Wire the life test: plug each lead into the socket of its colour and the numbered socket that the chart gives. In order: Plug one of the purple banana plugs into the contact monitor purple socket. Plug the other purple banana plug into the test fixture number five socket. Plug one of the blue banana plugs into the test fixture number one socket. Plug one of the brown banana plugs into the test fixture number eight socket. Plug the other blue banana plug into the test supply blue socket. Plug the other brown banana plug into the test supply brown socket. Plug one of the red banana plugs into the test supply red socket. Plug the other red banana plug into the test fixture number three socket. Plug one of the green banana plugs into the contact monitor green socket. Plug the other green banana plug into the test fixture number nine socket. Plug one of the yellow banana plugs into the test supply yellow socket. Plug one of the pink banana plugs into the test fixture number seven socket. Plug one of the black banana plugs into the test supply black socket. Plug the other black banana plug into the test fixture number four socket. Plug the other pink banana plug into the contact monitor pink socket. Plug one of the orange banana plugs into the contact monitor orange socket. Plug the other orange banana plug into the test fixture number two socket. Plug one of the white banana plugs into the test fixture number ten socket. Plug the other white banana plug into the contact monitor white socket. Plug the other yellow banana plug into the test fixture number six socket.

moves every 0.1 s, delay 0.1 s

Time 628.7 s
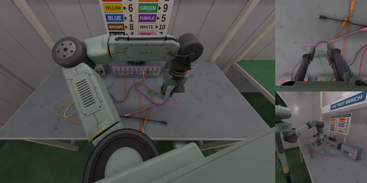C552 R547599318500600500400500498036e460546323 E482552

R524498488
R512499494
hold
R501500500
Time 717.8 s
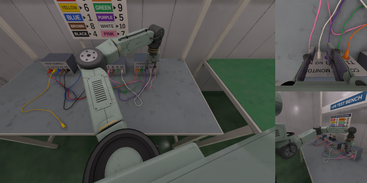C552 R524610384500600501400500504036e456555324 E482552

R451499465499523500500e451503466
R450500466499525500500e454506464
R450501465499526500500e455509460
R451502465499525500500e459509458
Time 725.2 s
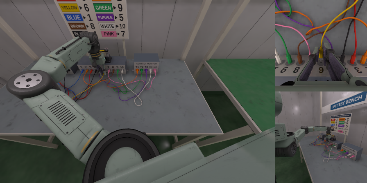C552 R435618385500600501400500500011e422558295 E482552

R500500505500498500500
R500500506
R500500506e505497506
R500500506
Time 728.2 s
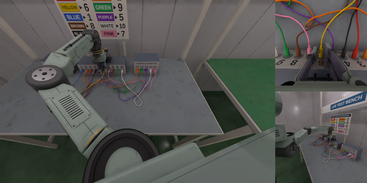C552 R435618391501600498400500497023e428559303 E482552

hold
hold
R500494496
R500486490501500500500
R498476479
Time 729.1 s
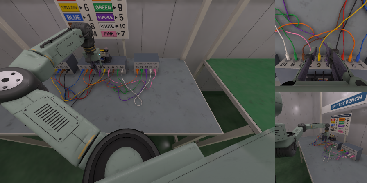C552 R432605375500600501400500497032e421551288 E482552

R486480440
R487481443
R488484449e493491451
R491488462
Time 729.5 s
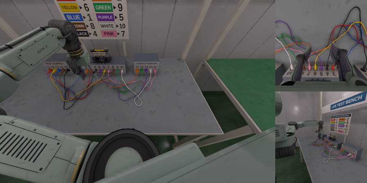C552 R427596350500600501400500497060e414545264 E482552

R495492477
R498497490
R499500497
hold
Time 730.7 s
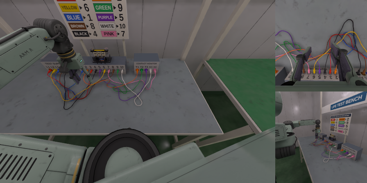C552 R425594342500600500400500497060e413543253 E482552

done
